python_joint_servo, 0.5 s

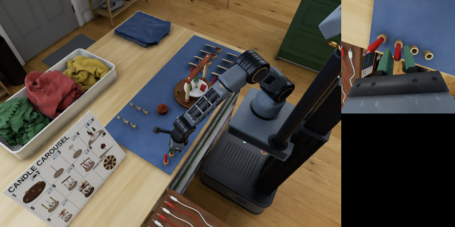R joints -61 39 93 -13 36 41, 344 458 93, 22 12 -97, 50 -87 0, 26. Torso joints 474. Base. Camera 66 910 1083, 32 -50 -81, -84 -54 0
arm.servo_j([-1.061, 0.687, 1.631, -0.225, 0.620, 0.710])
arm.gripper.move(0.026)
torso.move(0.474)
base.move(0.000, 0.000, 0.000)

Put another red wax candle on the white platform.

arm.servo_j([-1.060, 0.698, 1.627, -0.228, 0.613, 0.713])
arm.gripper.move(0.000)
